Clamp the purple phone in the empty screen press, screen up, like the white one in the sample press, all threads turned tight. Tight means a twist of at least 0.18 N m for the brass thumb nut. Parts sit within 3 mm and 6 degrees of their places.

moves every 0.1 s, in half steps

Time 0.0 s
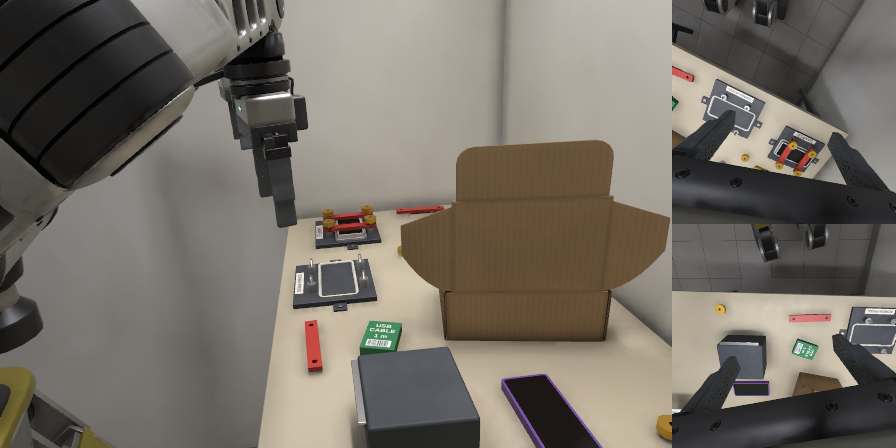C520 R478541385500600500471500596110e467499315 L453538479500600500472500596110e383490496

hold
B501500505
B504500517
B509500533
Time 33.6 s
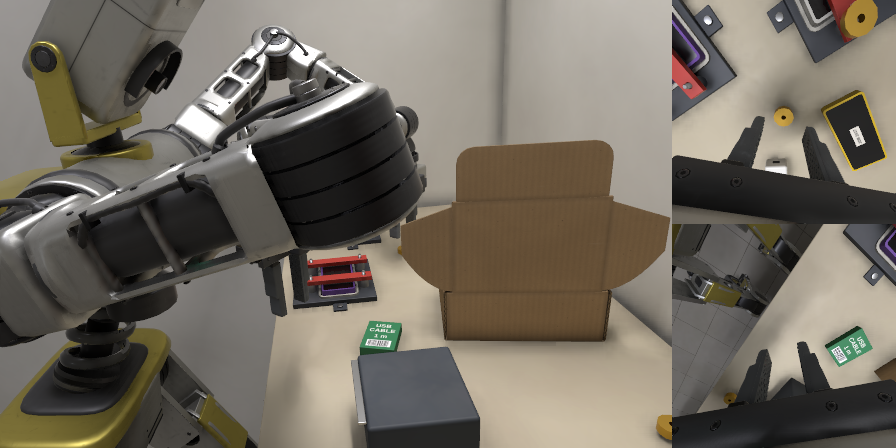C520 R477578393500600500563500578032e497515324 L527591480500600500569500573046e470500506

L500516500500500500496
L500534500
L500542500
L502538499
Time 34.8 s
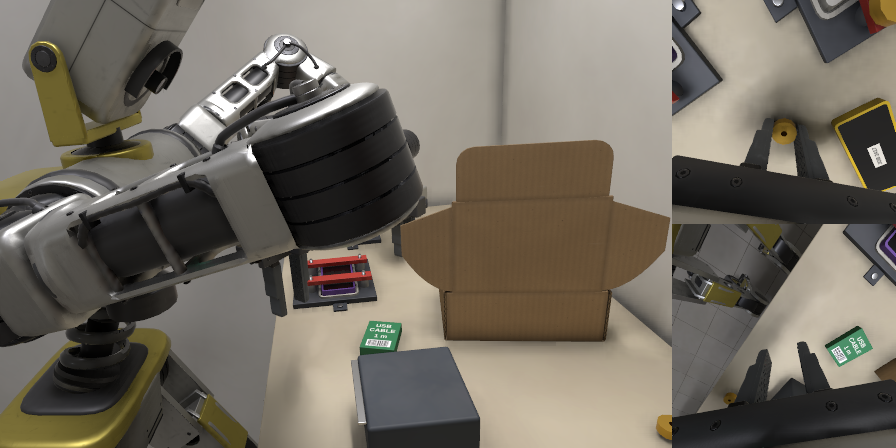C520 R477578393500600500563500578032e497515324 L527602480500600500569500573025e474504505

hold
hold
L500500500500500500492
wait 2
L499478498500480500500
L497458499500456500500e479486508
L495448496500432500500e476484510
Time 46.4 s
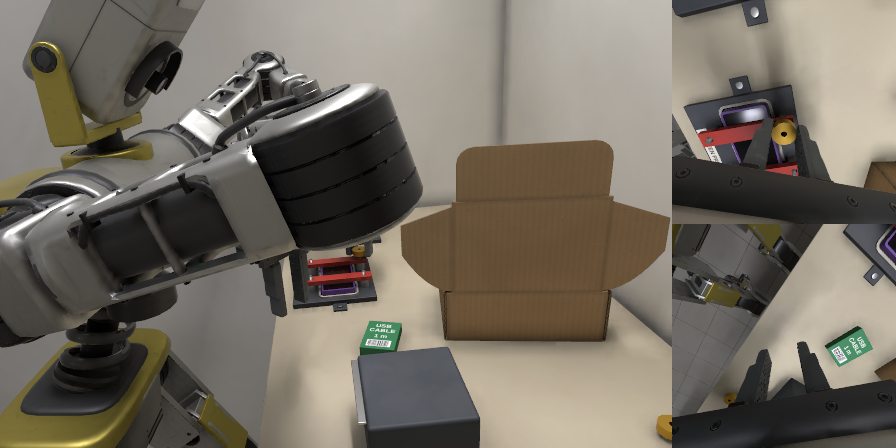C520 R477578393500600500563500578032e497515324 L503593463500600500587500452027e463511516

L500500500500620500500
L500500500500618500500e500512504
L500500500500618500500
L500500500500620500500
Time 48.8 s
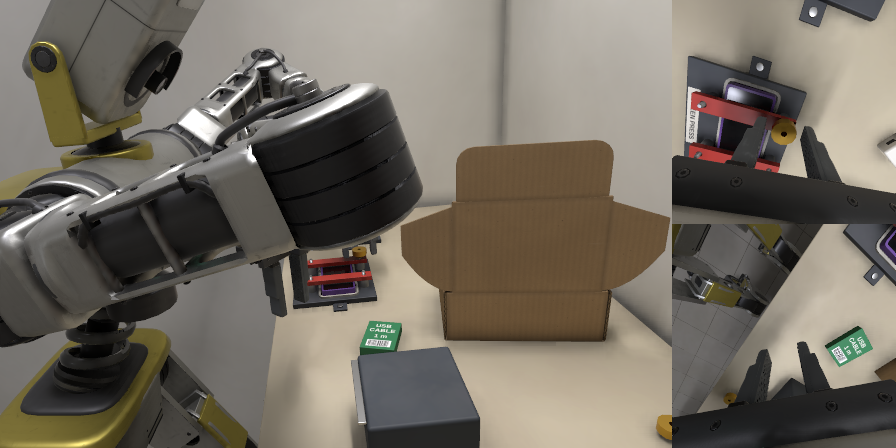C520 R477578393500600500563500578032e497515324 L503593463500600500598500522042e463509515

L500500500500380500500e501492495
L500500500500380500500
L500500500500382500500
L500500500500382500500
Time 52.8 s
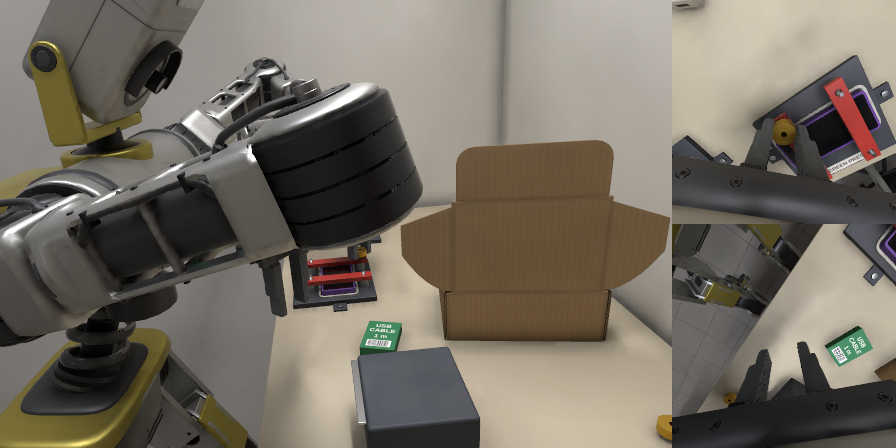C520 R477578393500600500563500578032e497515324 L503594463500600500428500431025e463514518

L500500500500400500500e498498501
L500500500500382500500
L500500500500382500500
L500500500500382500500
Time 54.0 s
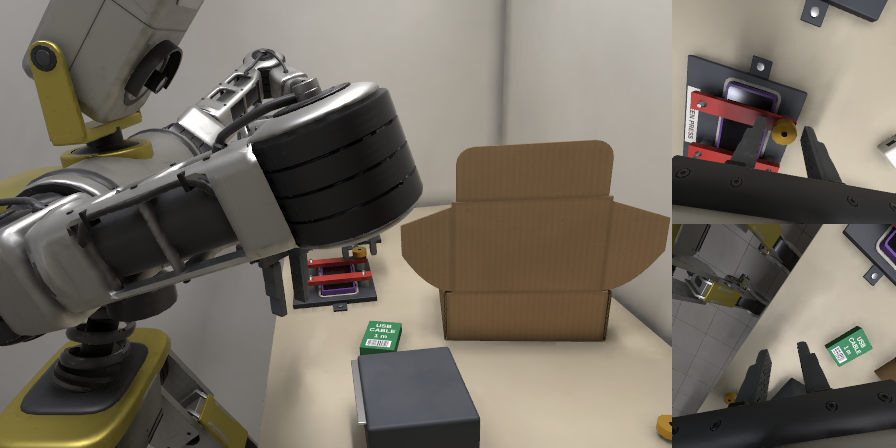C520 R477578393500600500563500578032e497515324 L503594463500600500597500522042e463509515

L500500500500382500500e501492495
L500500500500380500500
L500500500500380500500
L500500500500382500500
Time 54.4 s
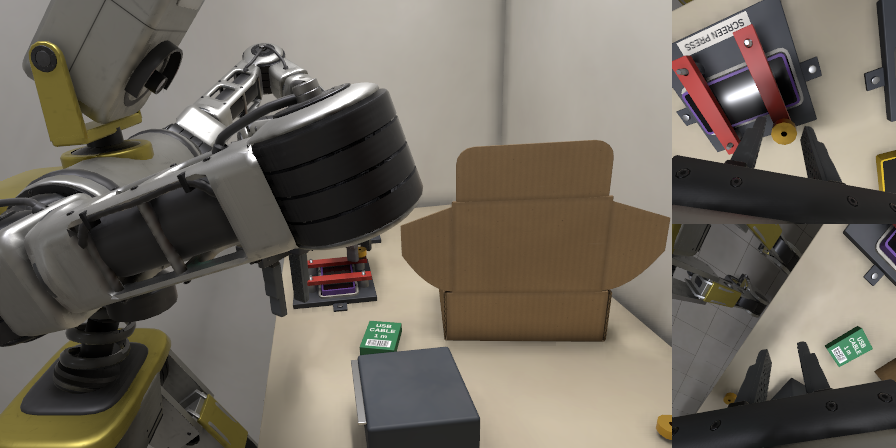C520 R477578393500600500563500578032e497515324 L503594463500600500543500590042e463506514

L500500500500382500500
L500500500500380500500e500490496
L500500500499380498500
L500500500499382498500
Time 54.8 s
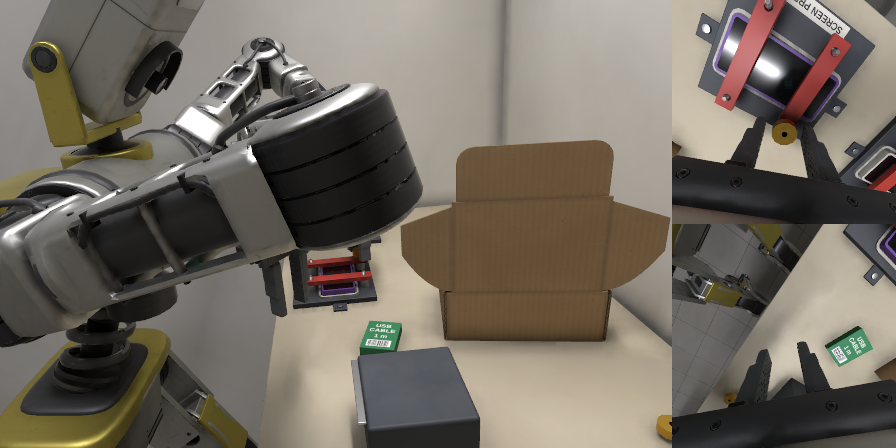C520 R477578393500600500563500578032e497515324 L503594463500600500456500590042e464504512

L500500500498382501500
L500500500498380501500
L500500500500396500477
L500500500500482500500
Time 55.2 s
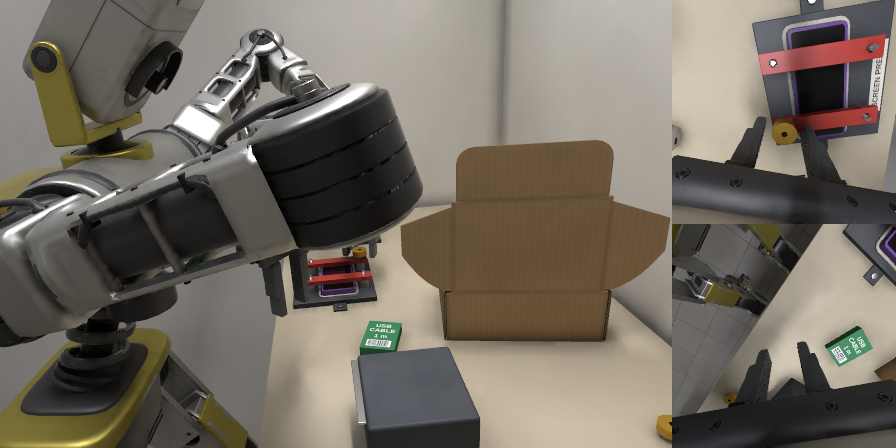C520 R477578393500600500563500578032e497515324 L503594463500600500404500526041e464500510

L500500500500570500500
L500500500500610500500
L500500500500620500500
L500500500500620500500
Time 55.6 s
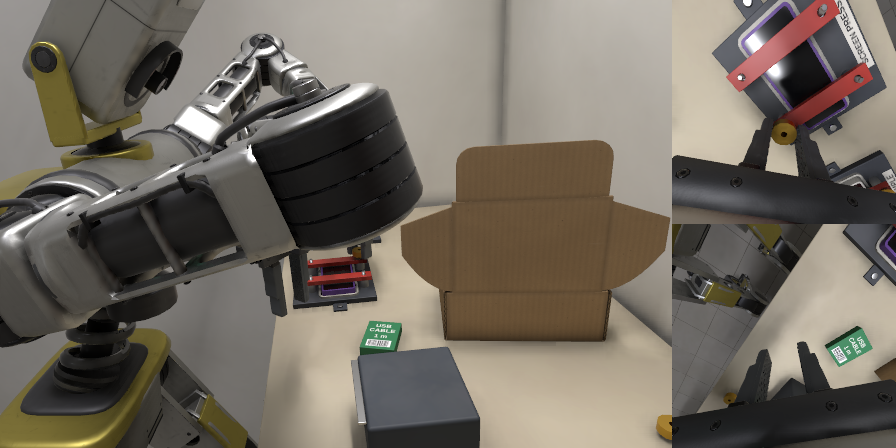C520 R477578393500600500563500578032e497515324 L503594463500600500442500581027e464503512

L500500500500620500490
L500500500500620500500
L500500500500620500500
L500500500500618500500
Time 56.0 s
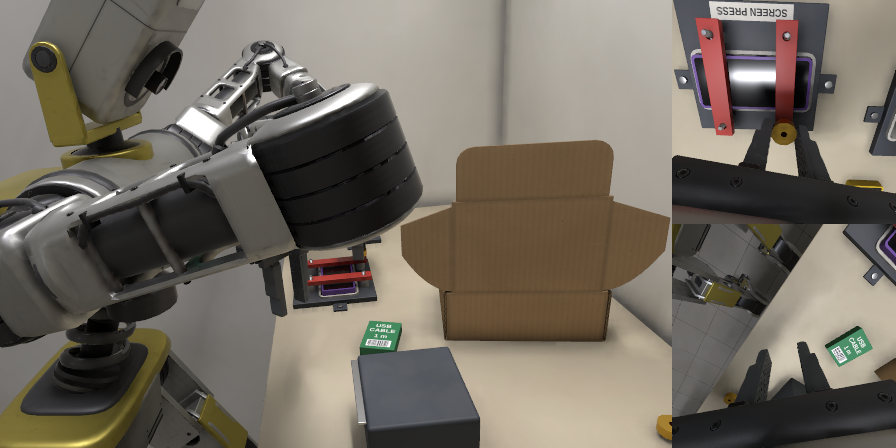C520 R477578393500600500563500578032e497515324 L503594463500600500528500596027e463506514

L500500500500618500500
L500500500500620500500e499518510
L500500500500620500500
L500500500500618500500
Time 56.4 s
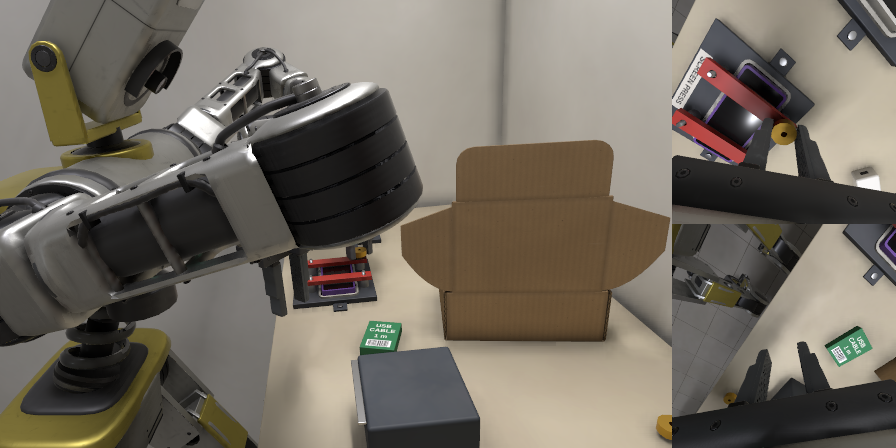C520 R477578393500600500563500578032e497515324 L503594463500600500592500538027e463509515

L500500500500620500500
L500500500500620500500
L500500500500620500500
L500500500500618500500e499514505
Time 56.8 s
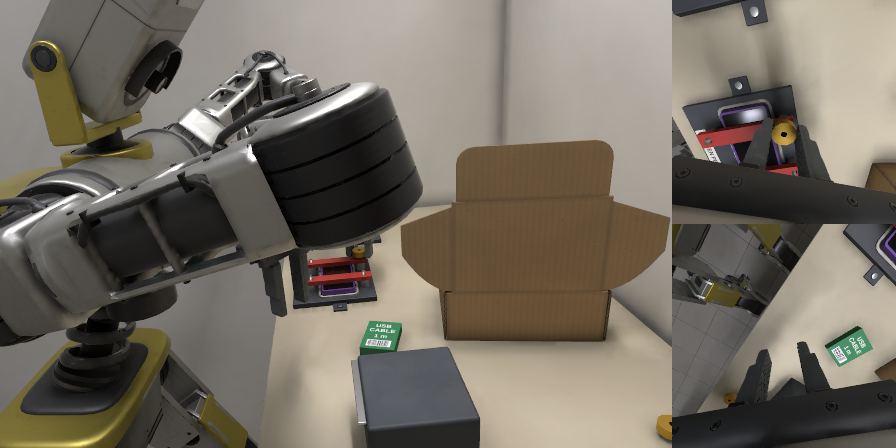C520 R477578393500600500563500578032e497515324 L503594463500600500587500452027e463510516

L500500500500618500500
L500500500500620500500
L500500500500620500500
L500500500500620500500
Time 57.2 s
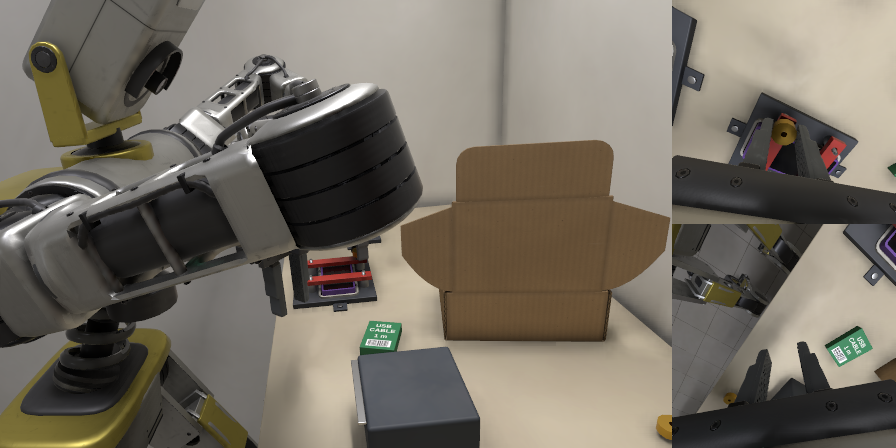C520 R477578393500600500563500578032e497515324 L503594463500600500517500401027e463513517

L500500500500620500500e499510505
L500500500500618500500
L500500500500610500500
L500500500500570500500
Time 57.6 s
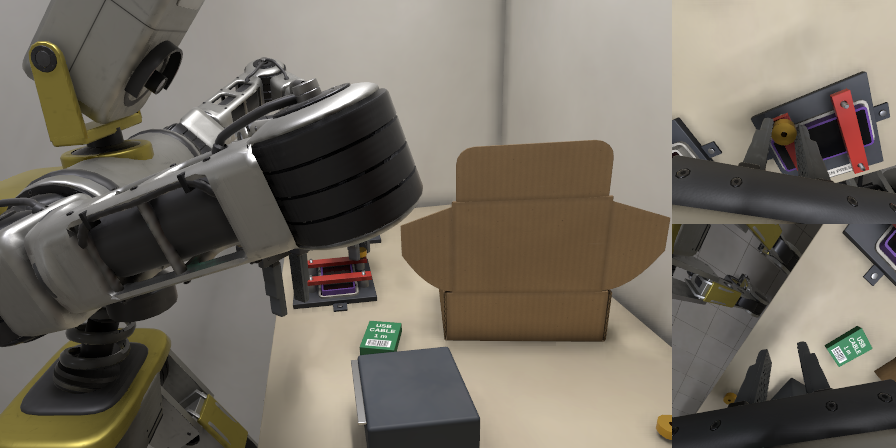C520 R477578393500600500563500578032e497515324 L503594463500600500435500424027e463514518

L500500500500526500500
hold
hold
L500500500500450500515
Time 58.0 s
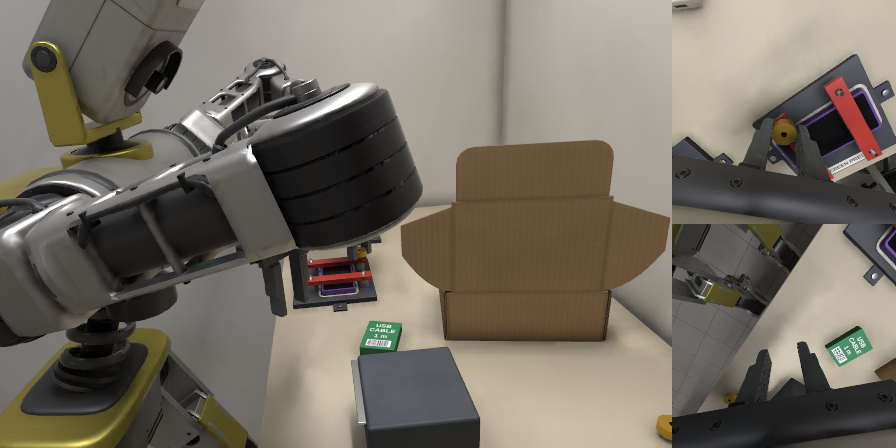C520 R477578393500600500563500578032e497515324 L503594463500600500427500432027e463514518

L500500500500400500500e502498496
L500500500500382500500
L500500500500380500500
L500500500500380500500e501496497
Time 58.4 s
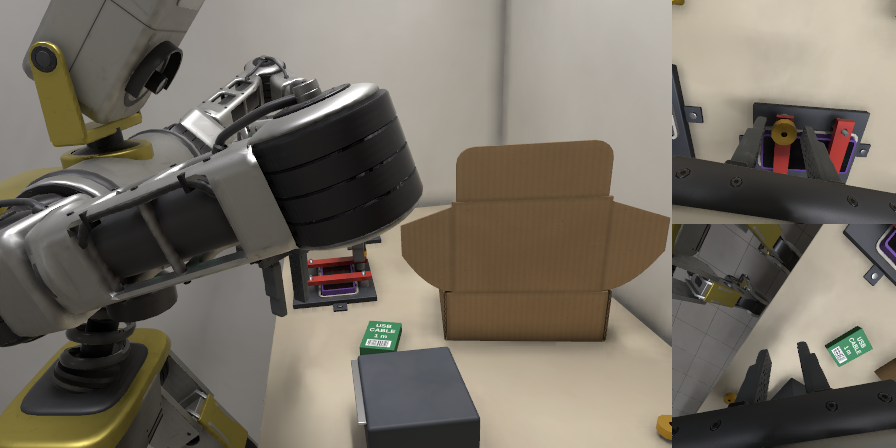C520 R477578393500600500563500578032e497515324 L503594463500600500500500400042e463513517

L500500500500380500500
L500500500500382500500
L499500498500382500500
L499500498500380500500e502494496
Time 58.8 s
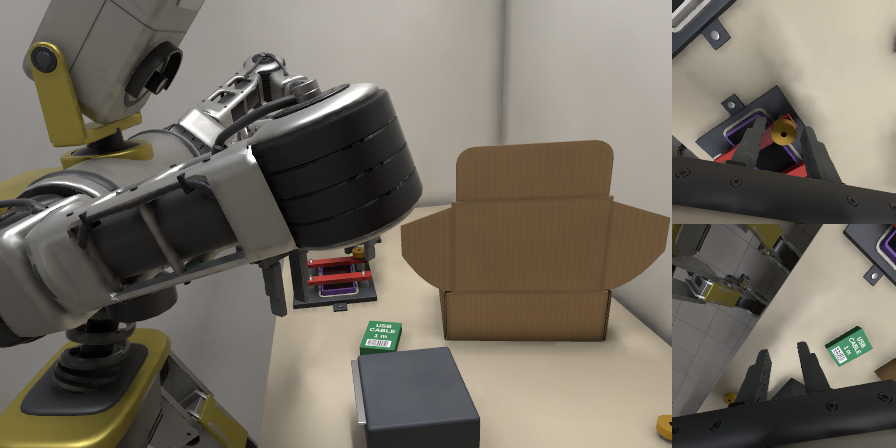C520 R477578393500600500563500578032e497515324 L503594463500600500578500437042e463511516

L500500500500380500500
L501500502500382500500
L500500500500382500500
L500500500500380500500e501492495
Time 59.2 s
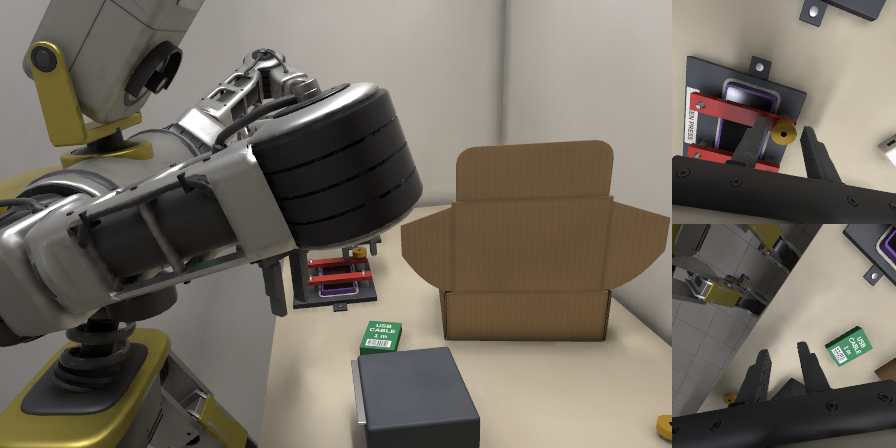C520 R477578393500600500563500578032e497515324 L503594463500600500599500511042e463509515

L500500500500380500500
L500500500500380500500
L500500500500382500500
L500500500500382500500e501492495
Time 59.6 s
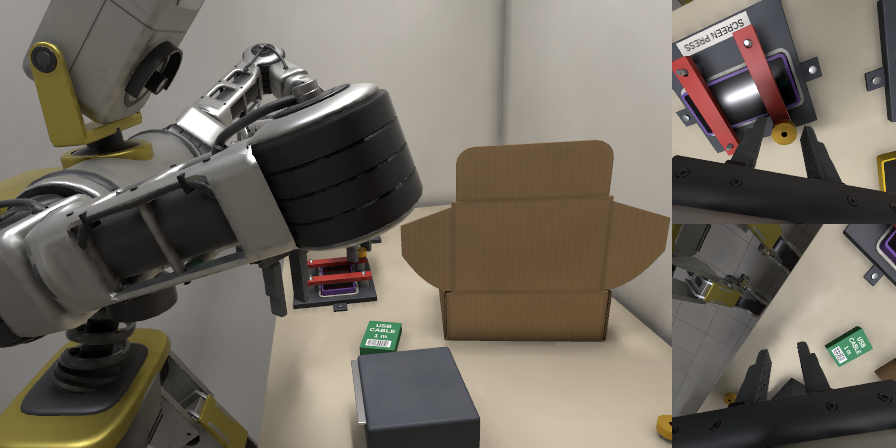C520 R477578393500600500563500578032e497515324 L503594463500600500543500590042e463506514

L500500500500380500500
L500500500500380500500
L500500500500382500500
L500500500499382498500
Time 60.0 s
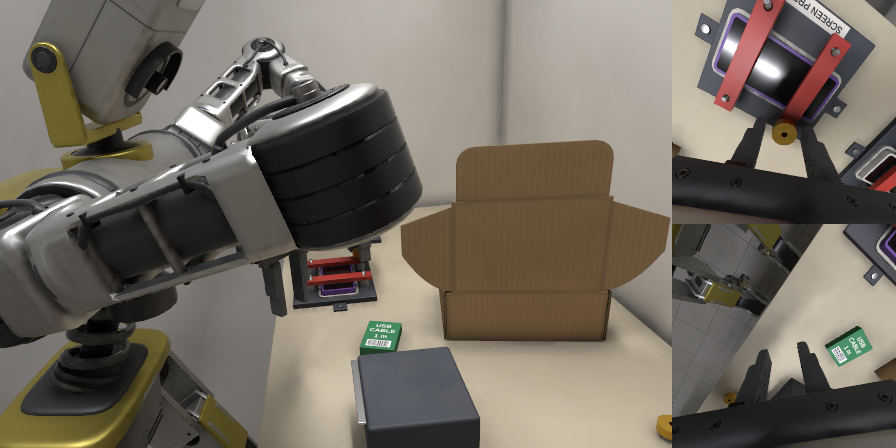C520 R477578393500600500563500578032e497515324 L503594463500600500457500590042e464504512

L500500500499380498500
L500500500500380500500
L500500500500398500477e502488492
L500500500500480500500
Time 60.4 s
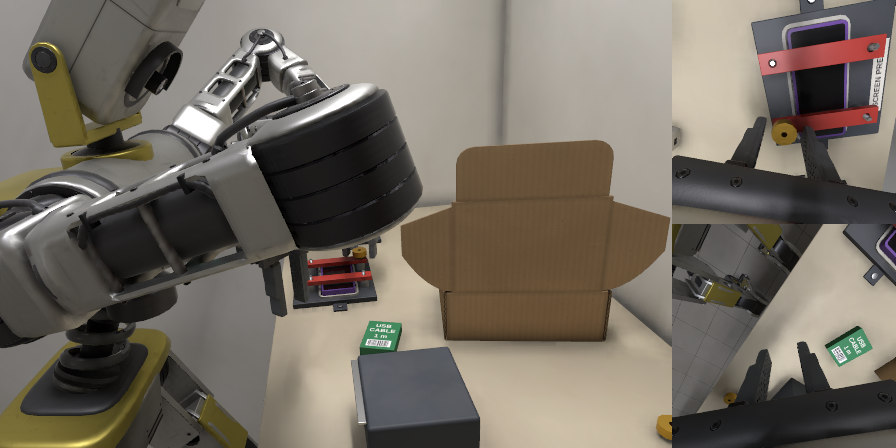C520 R477578393500600500563500578032e497515324 L503594463500600500404500527034e464500510

L500500500500570500500
L500500500500612500500
L500500500500618500500
L500500500500618500492
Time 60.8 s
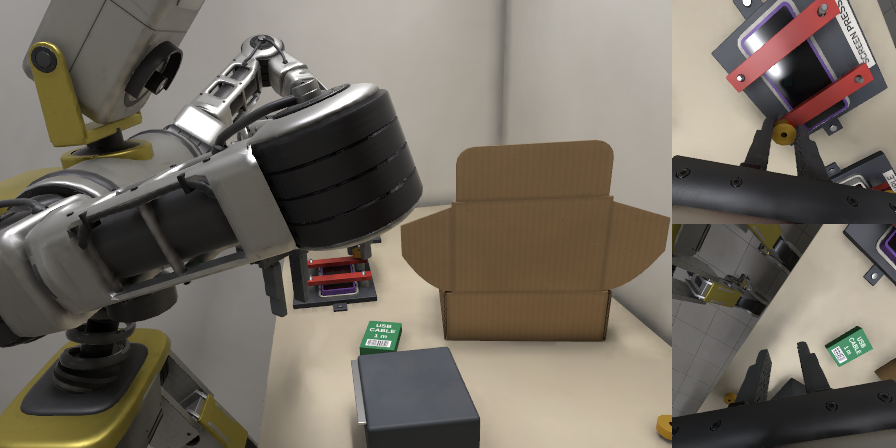C520 R477578393500600500563500578032e497515324 L503594463500600500441500581025e464503512

L500500500500620500500
L502500499500620500500
L502500499500620500500
L502500499500620500500
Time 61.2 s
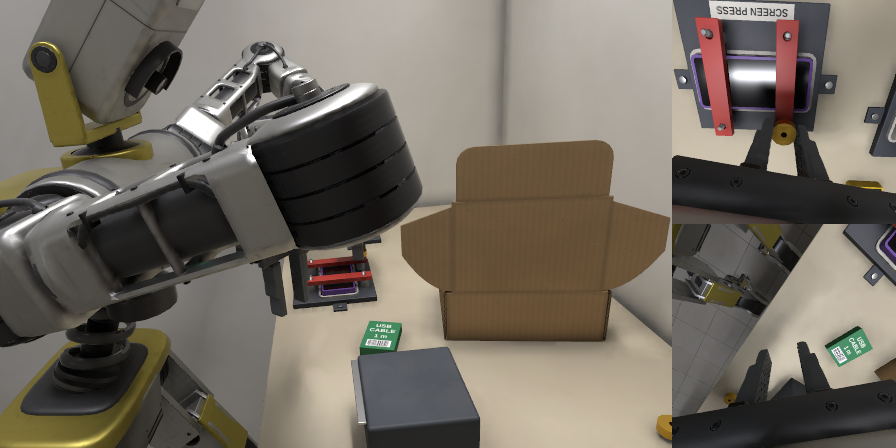C520 R477578393500600500563500578032e497515324 L503594463500600500527500596025e463506514

L502500499500618500500e501516506
L502500499500618500500
L502500499500620500500
L502500499500620500500
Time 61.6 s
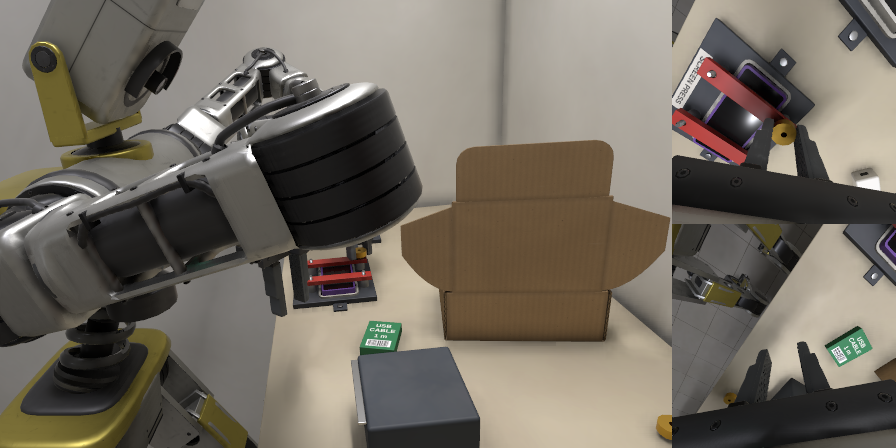C520 R477578393500600500563500578032e497515324 L503594463500600500592500539025e463509515

L502500499500618500500
L501500497500618500500e500512507
L501500497500620500500
L499500498500620500500
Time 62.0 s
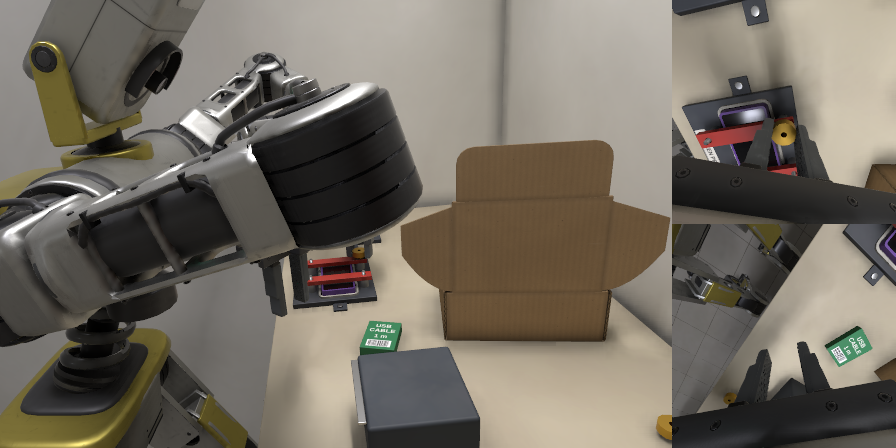C520 R477578393500600500563500578032e497515324 L503594463500600500588500452025e463511516

L499500498500620500500
L499500498500620500500
L499500498500618500500
L499500498500620500500e499512505
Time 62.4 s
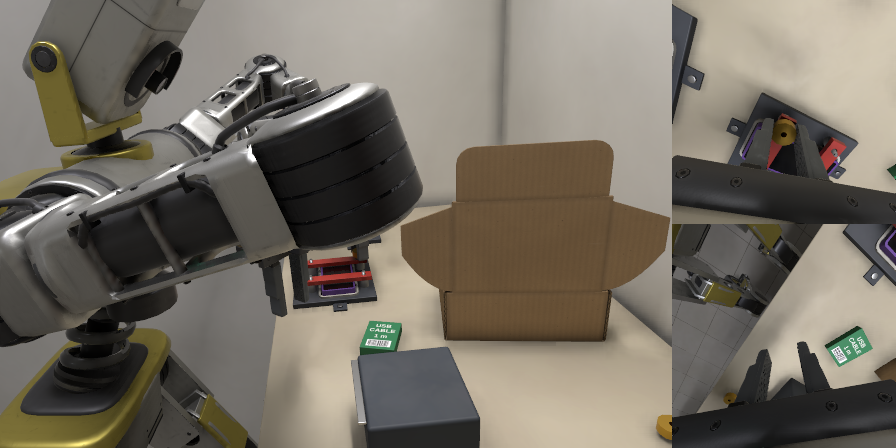C520 R477578393500600500563500578032e497515324 L503594463500600500519500402026e463512517

L500500500500480500500
L502500499500430500490
L500500500500460500490
L500500500500494500490
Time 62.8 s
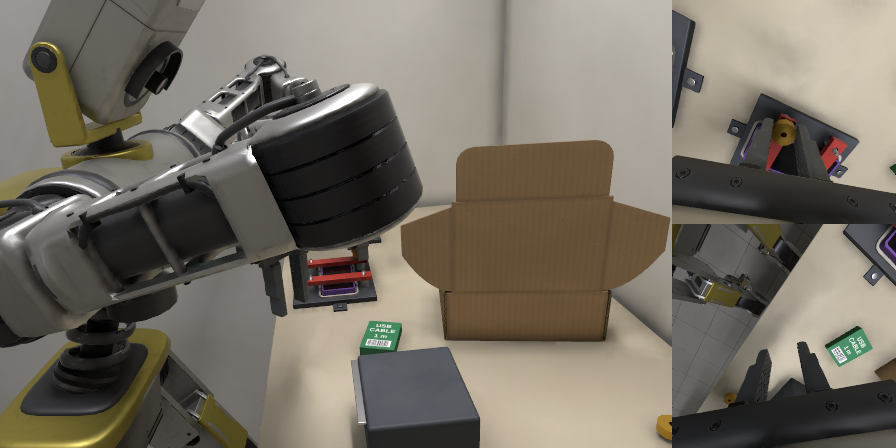C520 R477578393500600500563500578032e497515324 L503594463500600500527500404026e463513517

L500500500500500500490
L500500500500504500500
L500500500500530500500
L500500500500558500500
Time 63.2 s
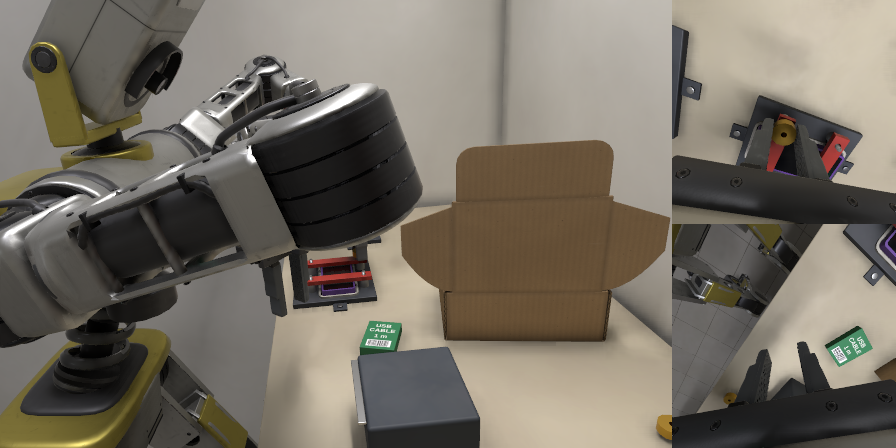C520 R477578393500600500563500578032e497515324 L503594463500600500512500401026e463513517

L500500500500570500500
L500500500500576500500
L500500500500576500500
L500500500500576500500
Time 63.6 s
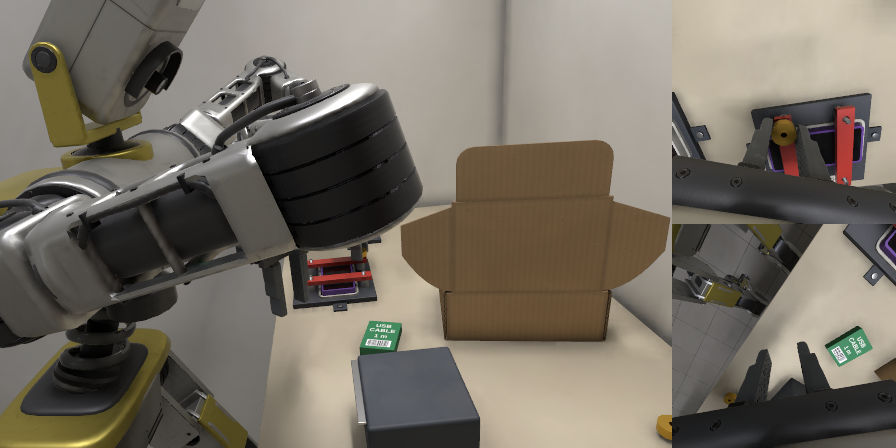C520 R477578393500600500563500578032e497515324 L503594463500600500465500406028e463513517

L500500500500576500500
L500500500500570500500
L500500500500542500500
hold
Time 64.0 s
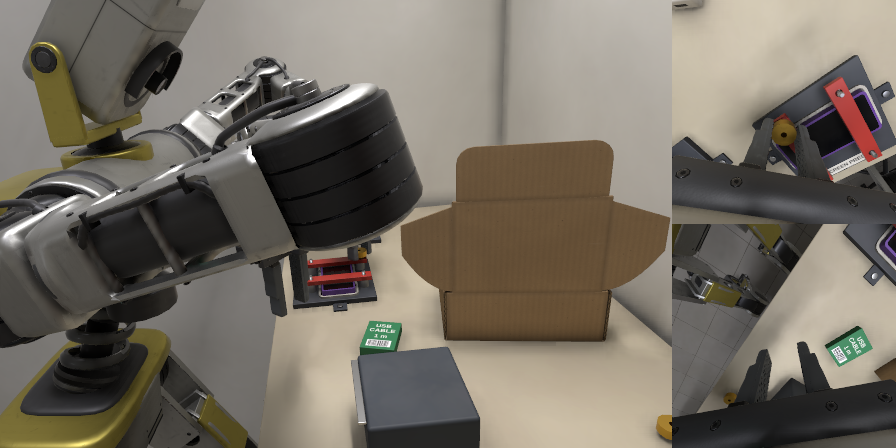C520 R477578393500600500563500578032e497515324 L503594463500600500427500432026e463513517

L500500500500504500500
hold
L500500500500502500516
hold
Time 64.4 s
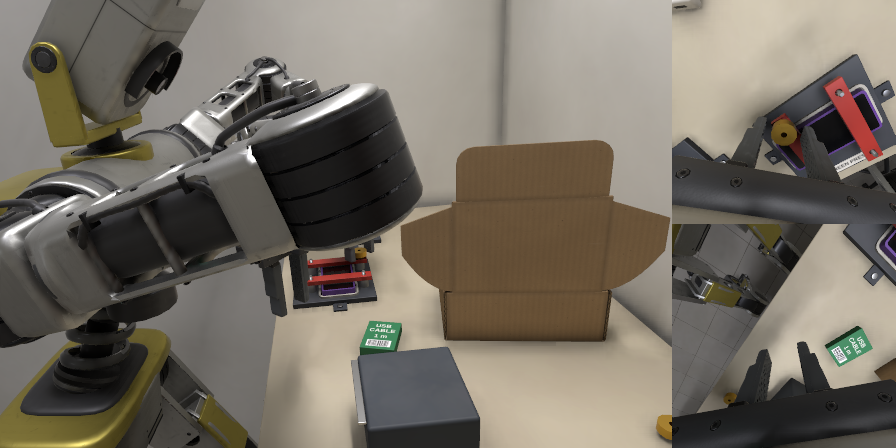C520 R477578393500600500563500578032e497515324 L503594463500600500427500432042e463513517

hold
hold
L500496500
L501476502500494500500
L504456507501482502504
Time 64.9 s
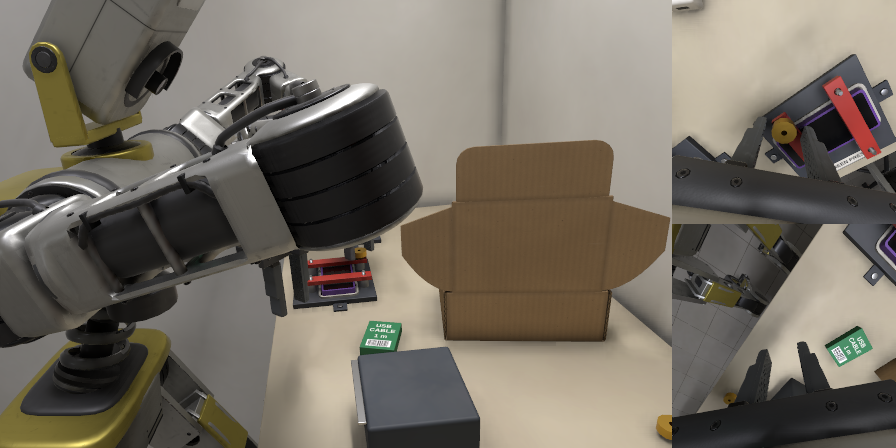C520 R477578393500600500563500578032e497515324 L503592463500600500427500431042e462513517

L518454527503448505500
L535464547505416509500e494494501
L543476558505402513500
L547488563504398514500
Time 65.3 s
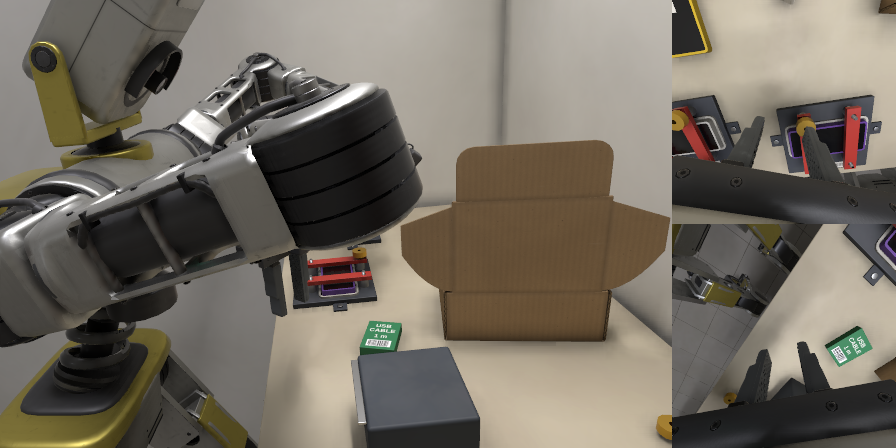C520 R477578393500600500563500578032e497515324 L510584472493600501474499403046e461511517

L547496563503398512500
L548498562500398512500
L550498561497400511500
L552500560494400510500
